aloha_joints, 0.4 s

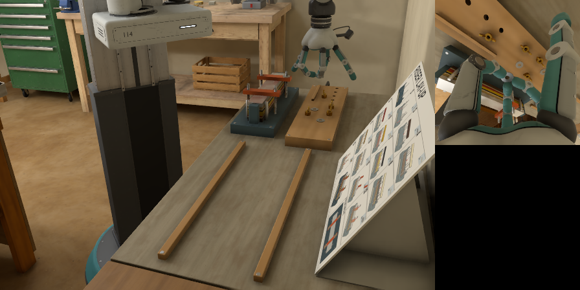R joints -58 43 97 0 39 120, 358 476 93, 0 0 -100, 47 -88 0, 17, tips 0 -17 133, 99 -32 140, 10 13 133, -10 13 133, -98 -32 141. Torso joints 815. Camera 1382 -328 491, -82 37 -44, 43 90 -5
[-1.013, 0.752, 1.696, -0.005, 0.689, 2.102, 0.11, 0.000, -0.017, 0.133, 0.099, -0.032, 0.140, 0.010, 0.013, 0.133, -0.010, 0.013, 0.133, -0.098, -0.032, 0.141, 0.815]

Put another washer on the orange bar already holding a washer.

[-1.101, 0.545, 2.003, 0.007, 0.595, 2.036, 0.01, 0.000, -0.014, 0.130, 0.099, -0.032, 0.141, 0.008, 0.010, 0.131, -0.007, 0.010, 0.131, -0.102, -0.033, 0.138, 0.814]
